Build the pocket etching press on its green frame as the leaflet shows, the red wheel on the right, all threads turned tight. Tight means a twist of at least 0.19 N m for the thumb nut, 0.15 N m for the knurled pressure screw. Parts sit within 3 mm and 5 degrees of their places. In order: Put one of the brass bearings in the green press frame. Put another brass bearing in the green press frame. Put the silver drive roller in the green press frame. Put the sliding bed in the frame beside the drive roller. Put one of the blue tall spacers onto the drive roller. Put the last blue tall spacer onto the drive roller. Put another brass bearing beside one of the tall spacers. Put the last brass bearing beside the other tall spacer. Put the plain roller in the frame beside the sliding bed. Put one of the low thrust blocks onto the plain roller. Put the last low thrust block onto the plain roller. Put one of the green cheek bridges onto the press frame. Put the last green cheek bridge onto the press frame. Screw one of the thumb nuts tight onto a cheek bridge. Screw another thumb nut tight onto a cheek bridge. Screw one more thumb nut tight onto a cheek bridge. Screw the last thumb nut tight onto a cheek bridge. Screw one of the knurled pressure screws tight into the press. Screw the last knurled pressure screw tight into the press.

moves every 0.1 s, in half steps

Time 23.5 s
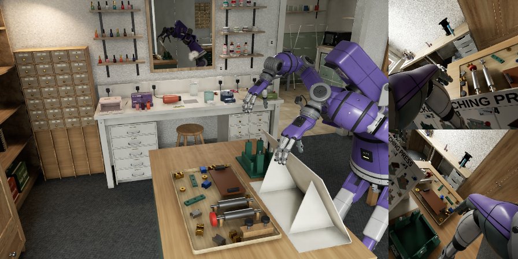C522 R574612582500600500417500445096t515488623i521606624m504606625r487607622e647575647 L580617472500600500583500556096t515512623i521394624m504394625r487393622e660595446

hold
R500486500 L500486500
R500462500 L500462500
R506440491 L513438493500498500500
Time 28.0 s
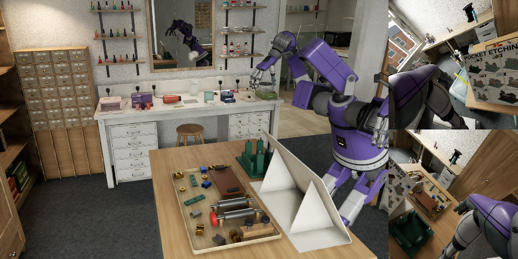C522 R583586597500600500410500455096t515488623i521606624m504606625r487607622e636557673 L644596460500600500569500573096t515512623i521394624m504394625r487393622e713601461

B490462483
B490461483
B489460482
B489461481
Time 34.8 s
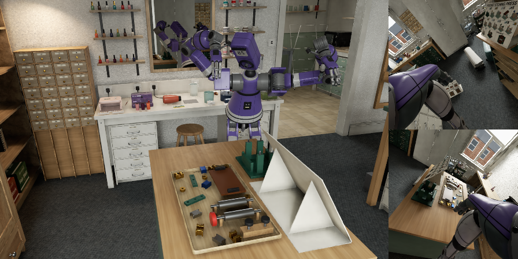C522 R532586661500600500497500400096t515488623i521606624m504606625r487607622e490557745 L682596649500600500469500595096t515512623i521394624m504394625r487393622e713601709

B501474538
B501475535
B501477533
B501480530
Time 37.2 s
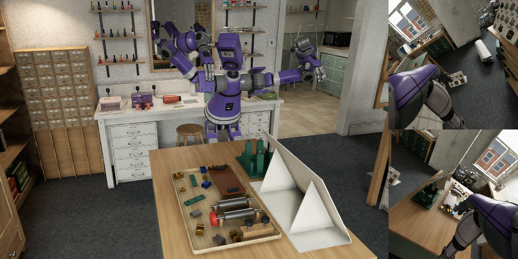C522 R518586647500600500517500402096t515488623i521606624m504606625r487607622e459557719 L667596666500600500450500586096t515512623i521394624m504394625r487393622e684601733

B500476500
B500474500
B500472500
B500471500
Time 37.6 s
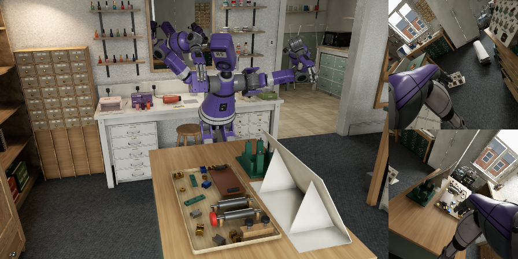C522 R506586645500600500517500402096t515488623i521606624m504606625r487607622e448557717 L655596664500600500450500586096t515512623i521394624m504394625r487393622e673601731

B500469500
B500468500
B500466500
B500465500
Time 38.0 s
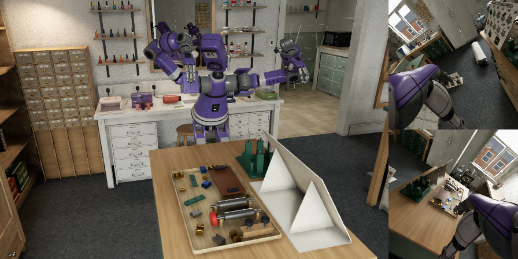C522 R494586643500600500517500402096t515488623i521606624m504606625r487607622e435557715 L643596662500600500450500586096t515512623i521394624m504394625r487393622e660601728

B500464501
B500463501
B500462500
B500461499
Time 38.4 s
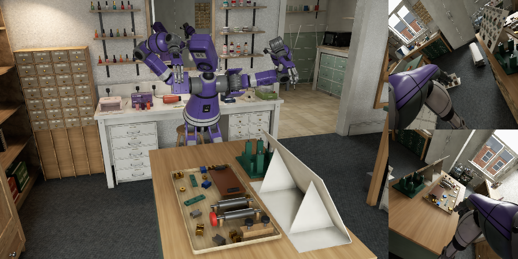C522 R477586640500600500517500402096t515488623i521606624m504606625r487607622e419557712 L626596659500600500450500586096t515512623i521394624m504394625r487393622e644601726

B500460500
B500461500
B500460500
B500460500
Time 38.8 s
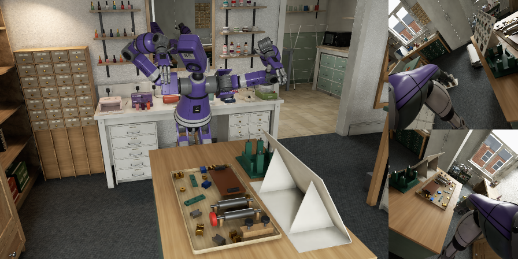C522 R459586637500600500517500402096t515488623i521606624m504606625r487607622e402557709 L608596656500600500450500586096t515512623i521394624m504394625r487393622e627601722

B500460500
B500459500
B500460500
B500460500
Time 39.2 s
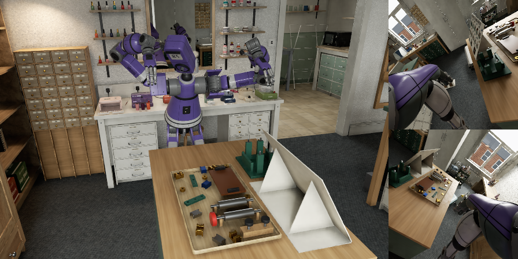C522 R442586634500600500517500402096t515488623i521606624m504606625r487607622e384557706 L591596653500600500450500586096t515512623i521394624m504394625r487393622e609601719

B500461500
B500460500
B500461500
B500462500
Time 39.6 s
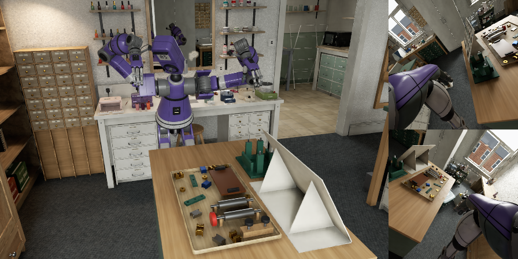C522 R425586631500600500517500402096t515488623i521606624m504606625r487607622e367557703 L574596650500600500450500586096t515512623i521394624m504394625r487393622e592601716

B500463500
B501463500
B501464501
B500466501
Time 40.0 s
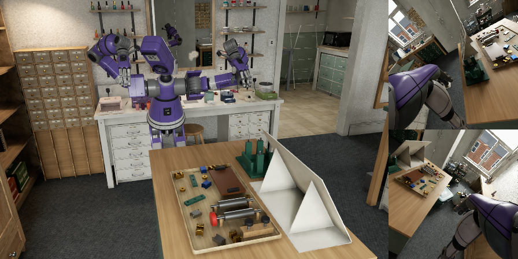C522 R409586627500600500518500402096t515488623i521606624m504606625r487607622e352557700 L559596647500600500450500586096t515512623i521394624m504394625r487393622e577601713

B499467500
B500469499
B500470500
B500471500
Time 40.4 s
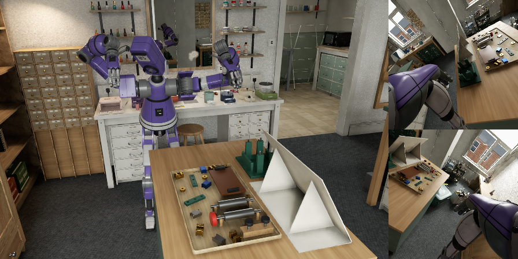C522 R396586625500600500518500402096t515488623i521606624m504606625r487607622e338557697 L545596644500600500450500586096t515512623i521394624m504394625r487393622e563601711

B500473500
B500474500
B500476500
B500478500
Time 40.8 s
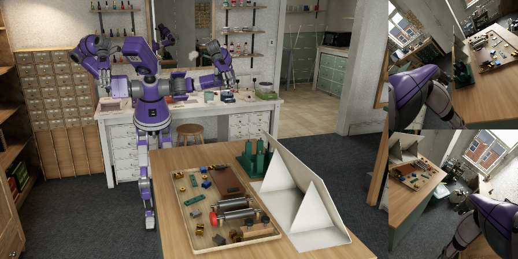C522 R385586623500600500518500402096t515488623i521606624m504606625r487607622e327557695 L534596642500600500450500586096t515512623i521394624m504394625r487393622e552601709

B500481500
B500483500
B500484500
B500486500
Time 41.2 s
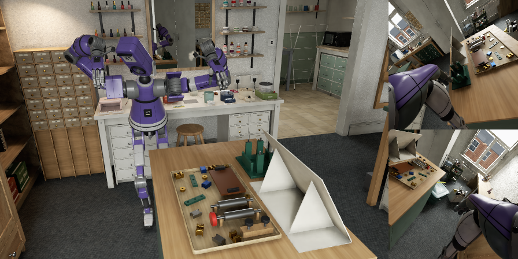C522 R378586622500600500518500402096t515488623i521606624m504606625r487607622e319557694 L527596641500600500450500586096t515512623i521394624m504394625r487393622e544601707

B500488500
B500490500
B500493500
B500495500
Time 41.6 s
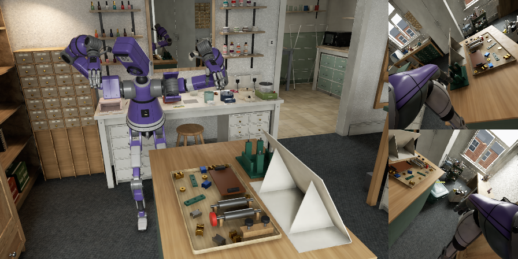C522 R374586621500600500518500402096t515488623i521606624m504606625r487607622e315557693 L523596640500600500450500586096t515512623i521394624m504394625r487393622e540601707

hold
B500499501
B500498503
B500496506
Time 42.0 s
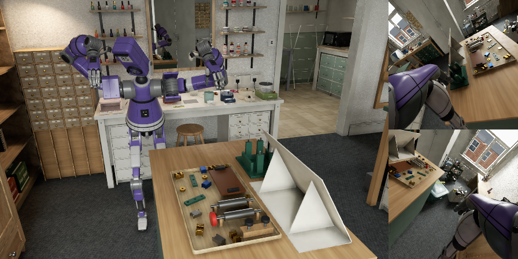C522 R374586621500600500518500402096t515488623i521606624m504606625r487607622e314557693 L523596641500600500449500586096t515512623i521394624m504394625r487393622e539601707

B500493510
B501491514
B501488517
B501486521
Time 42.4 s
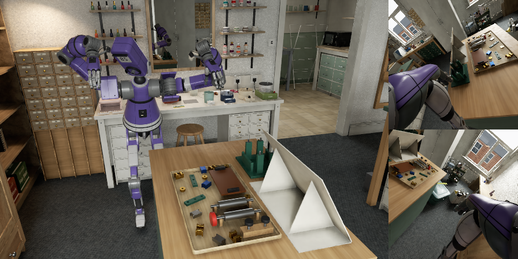C522 R375586618500600500522500403096t515488623i521606624m504606625r487607622e311557688 L522596645500600500445500584096t515512623i521394624m504394625r487393622e536601711

B500484524
B501482527
B501480531
B501478534
